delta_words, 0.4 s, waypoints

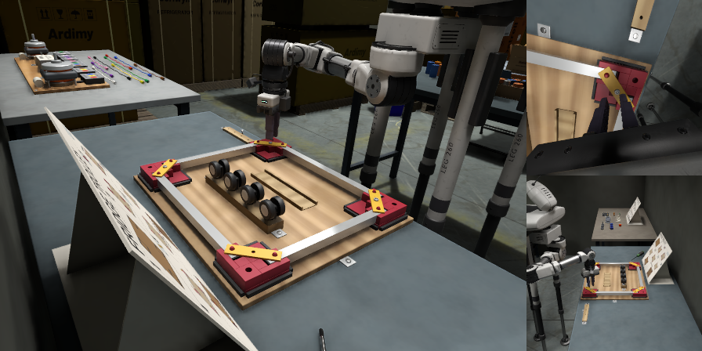R 41 353 974, 0 100 0, 47 0 89, 20. Base. Camera 420, 2 45 89, 100 -5 0

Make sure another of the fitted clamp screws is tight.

R left 2 away 10 ccw 5
